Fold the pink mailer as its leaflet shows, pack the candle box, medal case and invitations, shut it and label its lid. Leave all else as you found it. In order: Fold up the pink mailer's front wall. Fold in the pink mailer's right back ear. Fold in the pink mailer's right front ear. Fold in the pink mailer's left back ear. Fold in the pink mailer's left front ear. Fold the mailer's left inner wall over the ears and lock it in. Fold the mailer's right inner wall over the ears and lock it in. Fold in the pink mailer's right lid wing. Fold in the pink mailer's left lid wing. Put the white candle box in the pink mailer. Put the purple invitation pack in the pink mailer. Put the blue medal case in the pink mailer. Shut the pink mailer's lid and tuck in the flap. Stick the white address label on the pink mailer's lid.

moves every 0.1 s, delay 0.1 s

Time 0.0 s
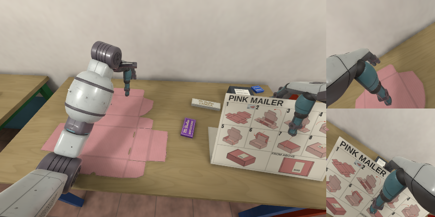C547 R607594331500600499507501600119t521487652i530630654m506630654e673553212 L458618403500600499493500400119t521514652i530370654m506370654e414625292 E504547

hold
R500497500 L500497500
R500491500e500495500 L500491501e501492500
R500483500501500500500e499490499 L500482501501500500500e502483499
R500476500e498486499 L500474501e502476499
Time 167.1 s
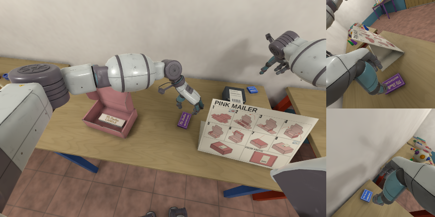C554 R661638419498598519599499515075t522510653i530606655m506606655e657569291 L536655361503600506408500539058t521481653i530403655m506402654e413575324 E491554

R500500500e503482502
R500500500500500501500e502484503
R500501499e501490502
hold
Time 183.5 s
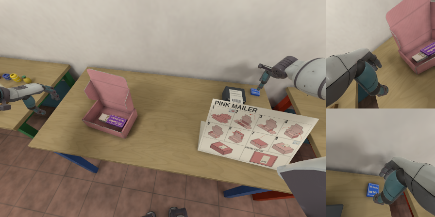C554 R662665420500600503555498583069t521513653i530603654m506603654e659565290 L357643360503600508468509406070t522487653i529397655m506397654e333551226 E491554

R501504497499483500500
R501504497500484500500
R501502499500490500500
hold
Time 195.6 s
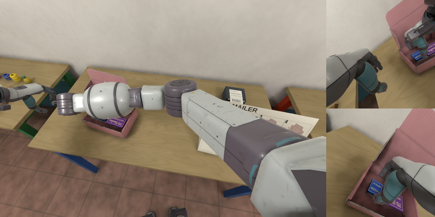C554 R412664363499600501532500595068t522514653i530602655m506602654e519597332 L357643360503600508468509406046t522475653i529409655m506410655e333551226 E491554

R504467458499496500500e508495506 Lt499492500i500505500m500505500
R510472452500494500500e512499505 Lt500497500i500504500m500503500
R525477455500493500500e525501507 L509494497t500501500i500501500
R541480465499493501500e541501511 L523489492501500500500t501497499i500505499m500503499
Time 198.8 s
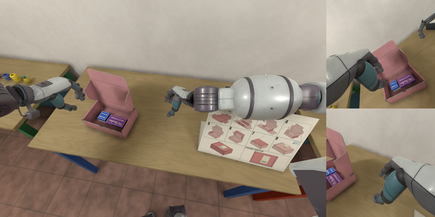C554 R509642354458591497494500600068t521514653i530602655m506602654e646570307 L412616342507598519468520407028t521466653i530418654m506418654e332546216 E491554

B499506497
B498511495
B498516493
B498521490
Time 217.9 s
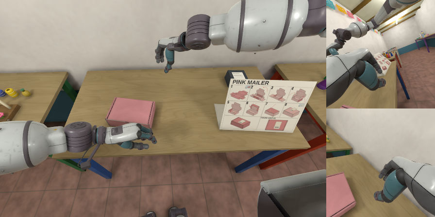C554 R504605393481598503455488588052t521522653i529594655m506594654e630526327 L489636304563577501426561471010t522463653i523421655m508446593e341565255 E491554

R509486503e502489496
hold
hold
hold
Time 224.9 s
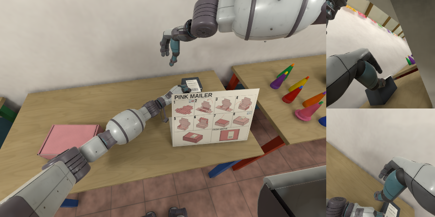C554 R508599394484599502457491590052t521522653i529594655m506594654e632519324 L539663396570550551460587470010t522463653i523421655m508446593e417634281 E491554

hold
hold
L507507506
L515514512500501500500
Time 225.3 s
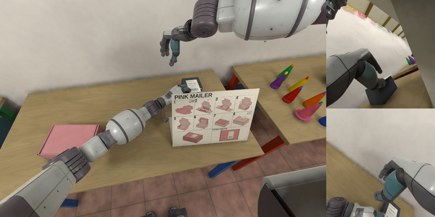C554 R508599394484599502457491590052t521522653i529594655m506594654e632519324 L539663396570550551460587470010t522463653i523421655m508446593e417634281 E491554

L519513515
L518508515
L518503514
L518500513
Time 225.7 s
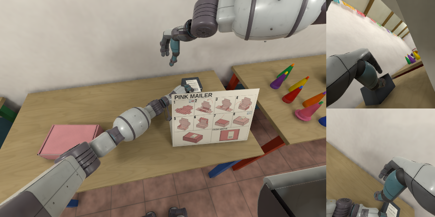C554 R508599394484599502457491590052t521522653i529594655m506594654e632519324 L546668401571550550460587471010t522463653i523421655m508446593e426633286 E491554

L517499513
L516500512
L511500508
hold
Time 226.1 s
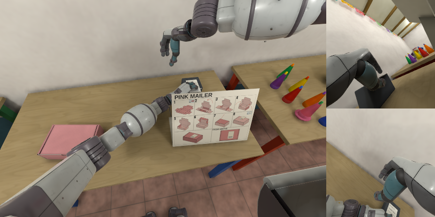C554 R508599394484599502457491590052t521522653i529594655m506594654e632519325 L553668407571550550460587471010t522463653i523421655m508446593e436631291 E491554

hold
hold
hold
hold
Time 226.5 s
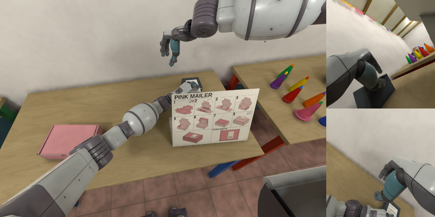C554 R508599394484599502457491590052t521522653i529594655m506594654e632519324 L554668408571550550460587470010t522463653i523421655m508446593e437631292 E491554

L500500501t500496500i501503500
L500499501t500495500i501505500
L500498500t500495500
L500498499t500495500i500505500
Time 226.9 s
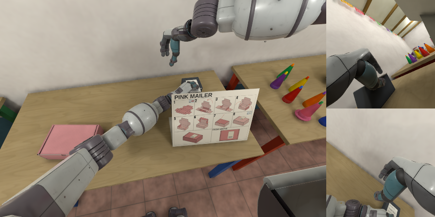C554 R508599394484599502457491590052t521522653i529594655m506594654e632519324 L554668408571550550460587470006t522460653i524423655m508446593e437631292 E491554

Lt500495500i500505500
L500498500t499495500i500505500
Lt500495500i501505500
Lt499500500i501505500
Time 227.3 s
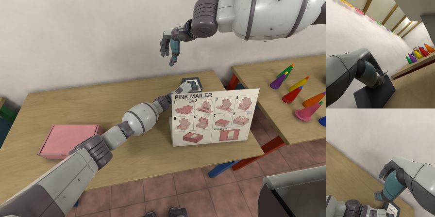C554 R508599394484599502457491590052t521522653i529594655m506594654e632519325 L554667408570550550460587470000t522455654i524429655m508446593e436631292 E491554

Lt500498499i501503500
Lt500494498i500504498m500500498
Li500502499m500501496
L500497500
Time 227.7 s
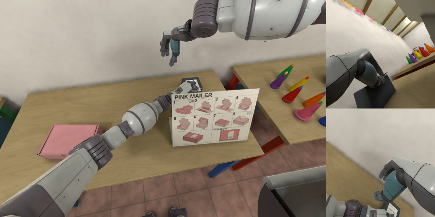C554 R508599394484599502457491590052t521522653i529594655m506594654e632519324 L554667408571550550460587470000t522455654i525432655m508445592e436631292 E491554

L500492500t499495499m500500496
L499484499i500503499
L499478499
L497471498t499494498m500500498
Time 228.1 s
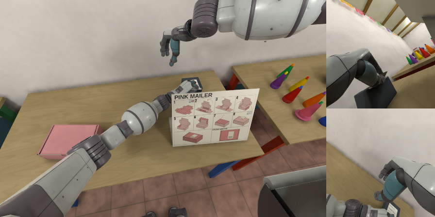C554 R508599394483599502457491590052t521522653i529594655m506594654e632519324 L554664408570550550460586470000t523455654i525433655m508446587e434631292 E491554

L495463497501500500500t500489497i500501499
L493458496t501485496i500502499
L491467497t500495499i500501500m500500499
L495481499t500498500i500502500
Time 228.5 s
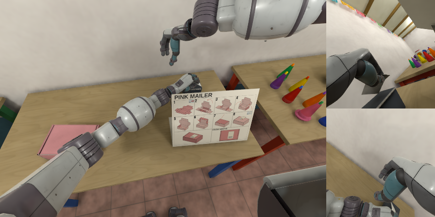C554 R508598394483599502457491590052t521522653i529594655m506594654e632519324 L553650407570550551459587471000t521451653i525434654m508446585e427628293 E491554

L499494501
hold
hold
hold
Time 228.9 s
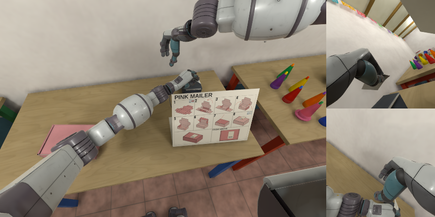C554 R508599394484599502457491590052t521522653i529594655m506594654e632519324 L551646407570550550459586470000t521452653i525434655m508446585e424626294 E491554

hold
L499500499
L499499500
L500499500
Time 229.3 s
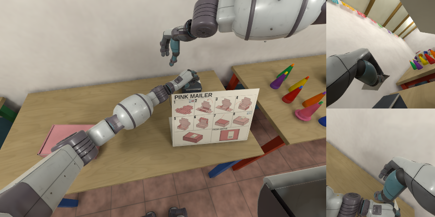C554 R508599394484599502457491590052t521522653i529594655m506594654e632519325 L551645407570550551459587471000t521451653i525434655m508446585e424626294 E491554

hold
hold
hold
L481498496
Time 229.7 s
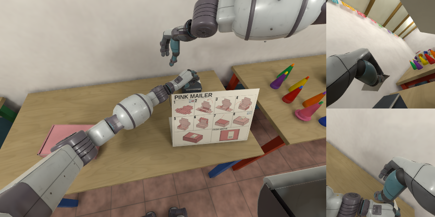C554 R508599394484599502457491590052t521522653i529594655m506594654e632519324 L551645407570550551459587471000t521452653i525434655m508446585e423626294 E491554

L462497491
L450496484
L451495476
L452495470
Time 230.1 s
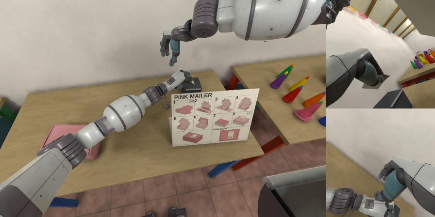C554 R508599394483599502457491590052t521522653i529594655m506594654e632519324 L539644403570550551459586471000t521451653i525434655m508446585e411625289 E491554

L454495467
L455494466t501497499i501504499
L454495466t501496499m500500499
L453496467499501499500
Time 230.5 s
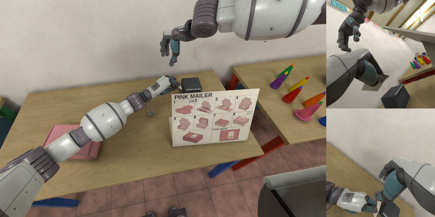C554 R508599394483599502457491590052t521522653i529594655m506594654e632519324 L519641390570550551459586471000t521451653i525434655m508446585e391624276 E491554

R497501498 L453497467499501498500
R482504490501497501500 L453497467498501497500
R466509481501494502500 L453498467497500496500i500504499m500499499
R458512477501492502500e480507517 L452499467497500495500
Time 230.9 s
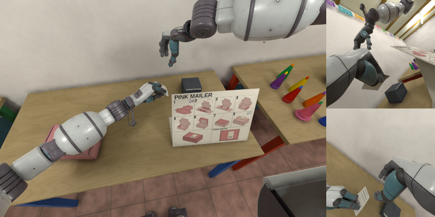C554 R505599392483598502456490589052t521522653i529594655m506594654e631520325 L499640375571550550461587469000t521451653i525434655m508446584e374620260 E491554

R457511477501492503500e478506517 L451500467496501494500
R457511476502492503500e478508517 L452500468496501494500
R457511476502492503500e477512518 L453501467496501494500e471477464
R458512476501492503500e475514518 L453501467496501494500
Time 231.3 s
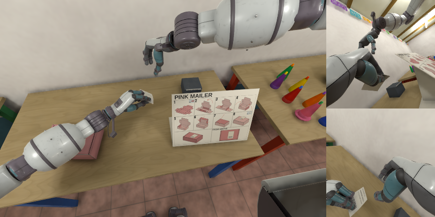C554 R487604383479598502446487583052t521522653i529594655m506594654e622523333 L480639361575547547467588465000t521452653i525435655m508445583e361613243 E491554

R458510477501492503500e475514516 L452499468496501494500
R458512476501492503500e473515516 L452500468496500495500
R458512476501492503500e472516516 L452500467496500495500
R458512476501492503500e471518516 L452502466496501494500
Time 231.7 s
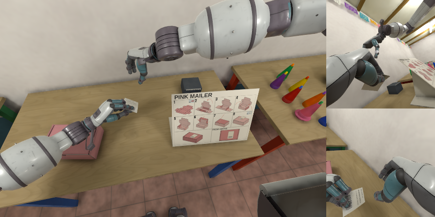C554 R469609372475597501437483576052t521522653i529594655m506594654e611529340 L459638347578544545474588460000t521452653i525435655m508445583e350602227 E491554

R458511477502492504500e470519514 L452500468497501494500
R458512478501493503500 L452500468496501494500
R459514478501494503500 L453501467496500494500
R461518481501495502500e467524511 L452501467496500494500
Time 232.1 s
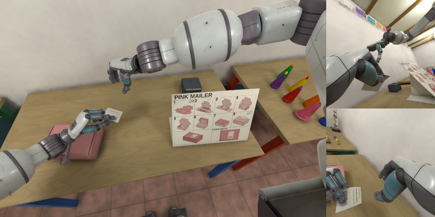C554 R451614362471596500430479568052t521522653i529594655m506594654e597536346 L440638333582540542480587456000t521452653i525435655m508445583e342588215 E491554

R463522483501496502500e467525510 L452501469496501495500
R465523486e467526507 L453503475496500495500
R467527488500499501500e468529505 L455507482496499495500
R468527490e468529504 L458510491496499495500
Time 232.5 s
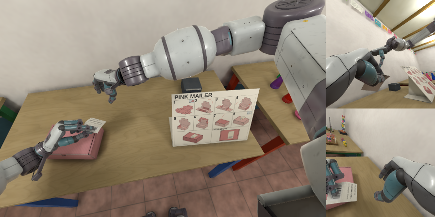C554 R435622355469595499427477564052t521522653i529594655m506594654e583546351 L420638320585536540487586450000t521452653i525435655m508445583e338575207 E491554

R469529490e468530502 L461513497496499496500
R469530490e468530501 L462515500496498496500
R468528491e467528499 L462513502496497497500
R469530490e467529497 L463515501496497497500t501496499
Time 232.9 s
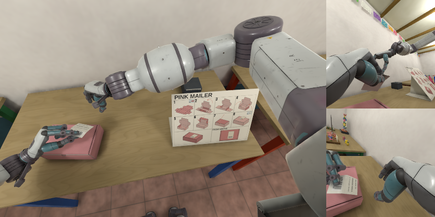C554 R421634350469595498426477564052t521522653i529594655m506594654e569557351 L403643317586532539493584446000t521452653i525435655m508445583e337573206 E491554

R469528490e468528495 L466512501496498497500t501497499
R469529490e468527494 L479508501t501496499m500501501
R471527490 L492504501i501504498
R482517494 L500501500
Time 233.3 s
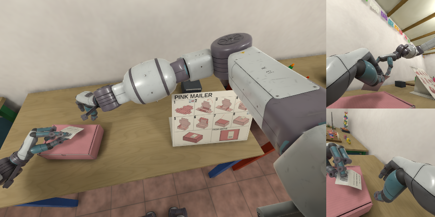C554 R408646346469595498426477564052t521522653i529594655m506594654e555569350 L390648318586531540498581441000t521452653i525435655m508445583e338575207 E491554

Lt501496499i501502499
Lt501497499i500503499m500500501
hold
R500501499
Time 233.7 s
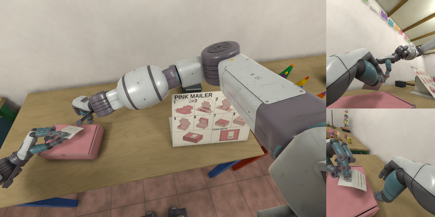C554 R403650344468595499427477564052t522522653i529594655m506594654e550573349 L390648318586531540498581441000t521451653i525434655m508446584e338575207 E491554

hold
L499501501
R499500500
R499500500
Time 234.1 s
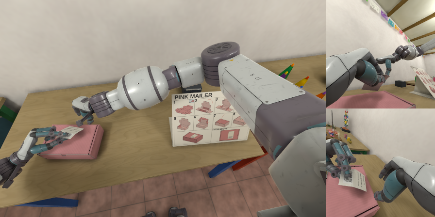C554 R403651344468595499427476564052t522522653i529594655m506594654e550573349 L390648318586531540498581441000t521452653i525435654m508446585e338575207 E491554

hold
hold
R496502499 L499508502500499498500
R493503498 L498516502499498497500
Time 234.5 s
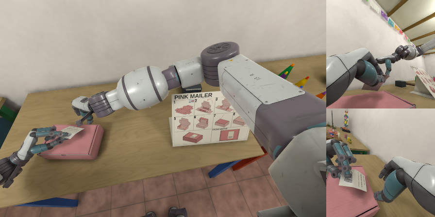C554 R403651344468595499427476564052t522522653i529594655m506594654e550573349 L390648318586531540498581441000t521452653i525435654m508446585e338575207 E491554

R491503498 L499520497498498497500
R491502499 L499518492497499499500
R491502499 L500517489497500500500
R492503498 L500515489497500500500
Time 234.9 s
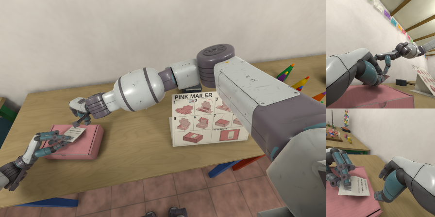C554 R399652343468595498426477564052t522522653i529594655m506594654e547575348 L389656316586530541502579439000t521452653i525435654m508446585e340581207 E491554

R495501499 L500509494
hold
L500500500
R500500500
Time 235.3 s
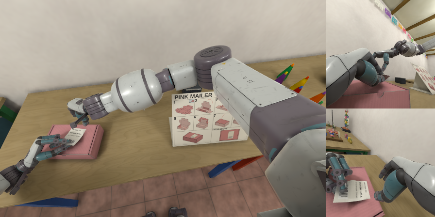C554 R397652343468595499426476564052t522522653i529594655m506594654e545576347 L389659314586530540502578437000t521452653i525435654m508446585e340582206 E491554

hold
L500500500
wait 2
R501499500
hold
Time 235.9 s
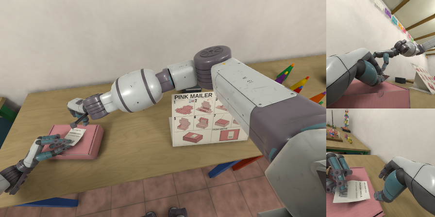C554 R397652343468595499427476564052t522522653i529594655m506594654e544576347 L389659314586530540502578437000t521452653i525435654m508446585e340582206 E491554

hold
hold
R495503500e493498500 L501501500500498500500
R490505499 L502501499500496500500
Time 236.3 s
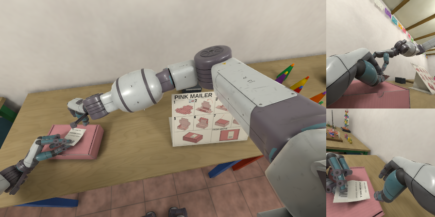C554 R397652343468595499427476564052t522522653i529594655m506594654e545576347 L389659314586530541502578437000t521452653i525435654m508446585e340582206 E491554

R488505498 L502501499500495500500
R490505497 L501500499500495499500
R494503499 L502500499500495499500
L502501499500495500500
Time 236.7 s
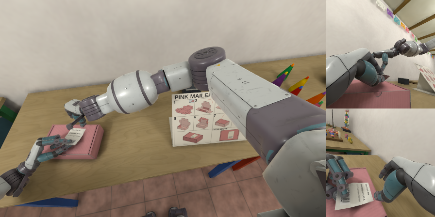C554 R393654342468595499426477564052t522522653i529594655m506594654e540577347 L390660314583530547507578437000t521452653i525435654m508446585e340581205 E491554

L502500499
R500500499
hold
hold
